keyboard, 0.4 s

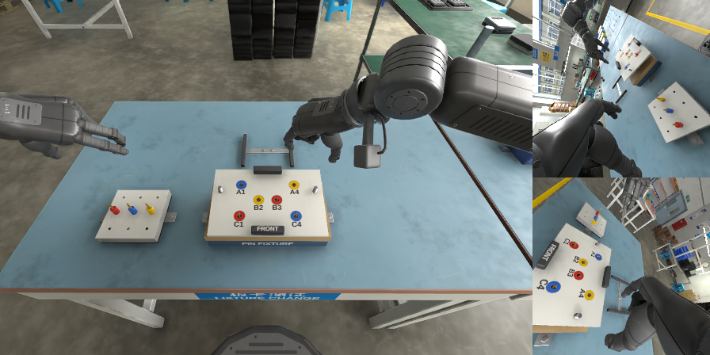R 90 343 335, 12 97 23, -92 2 40, 48, tips 15 3 124, 15 90 125, 7 43 74, -10 40 66, -21 39 59. L -325 313 309, -7 91 42, -99 0 -17, 96, tips 15 11 123, 23 -106 124, 6 -100 126, -10 -40 66, -22 -39 59. Base. Head 0 44. Camera 1281, 0 79 62, 100 0 0

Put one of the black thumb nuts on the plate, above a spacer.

R> z4 thumb 0 -3 0 index 2 5 0 middle -2 2 13
